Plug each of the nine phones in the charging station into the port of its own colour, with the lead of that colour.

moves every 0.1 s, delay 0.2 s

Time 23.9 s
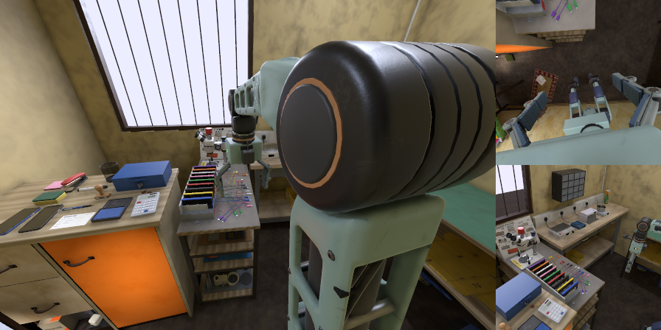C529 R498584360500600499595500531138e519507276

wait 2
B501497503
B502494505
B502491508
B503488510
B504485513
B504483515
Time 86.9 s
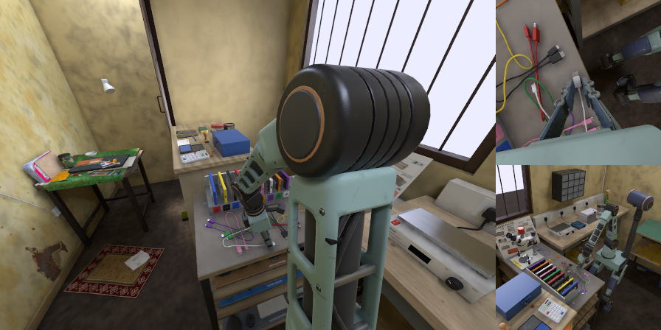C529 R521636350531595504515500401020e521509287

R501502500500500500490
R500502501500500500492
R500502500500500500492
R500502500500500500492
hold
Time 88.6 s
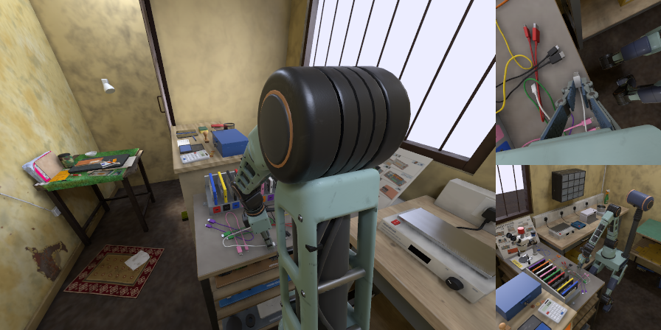C529 R521636350531595504515500401015e516509286

R501497501e495500496
R500490501500499500500e501498493
R501480502500498500500
R500471504500497500500
R500461507500496500500
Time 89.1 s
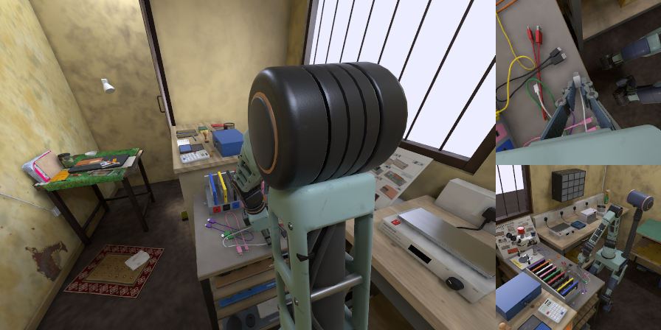C529 R521631351530595505516500401015e514509282

R500453509500494500500
R501447511500492500500
R501444512500491500500
R501441513501490501500
R501441512503490501500
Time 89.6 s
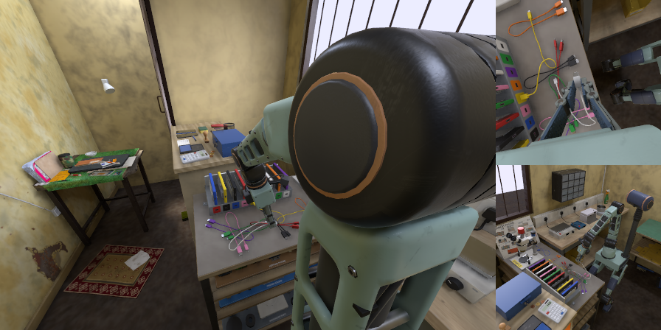C529 R521606355529595509528500404015e522507271

R500440511504490502500
R500442509505490501500
R500441509508489501500
R500440508509490501500e516501483
R500440508510490500500
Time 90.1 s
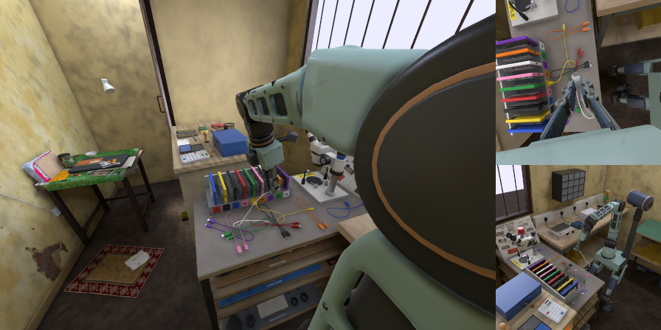C529 R522574361523595523546510412015e529506261

R500442508511490500500
R499440506512490499500
R497442504512489499500
R493451504509487499500
R490459504506485498500
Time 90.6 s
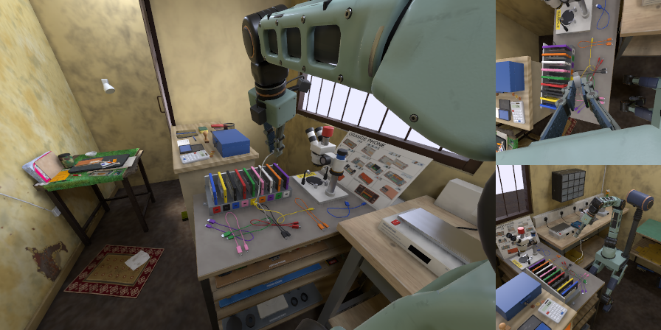C529 R521542364516588545562526426015e536508254

R489471503503485498500
R489483502501487498500
R491493501499490498500
R492499501498493499500
hold
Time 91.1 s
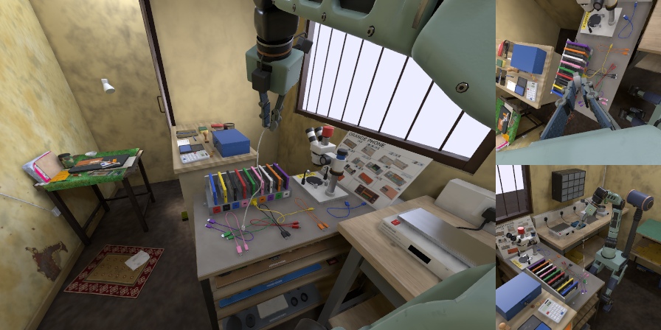C529 R516528365507585552579527445015e536508255

hold
R500500499500500500500
hold
hold
hold
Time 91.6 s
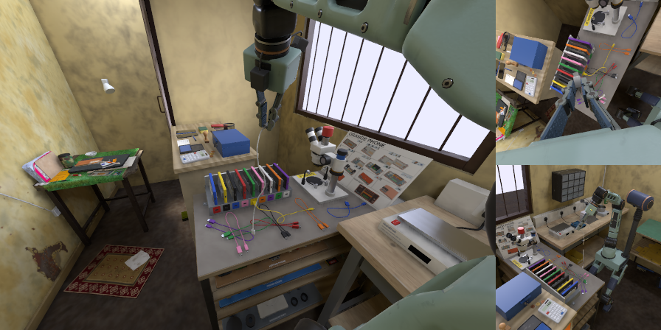C529 R515528365505586551581527447015e536507255

hold
hold
hold
hold
hold
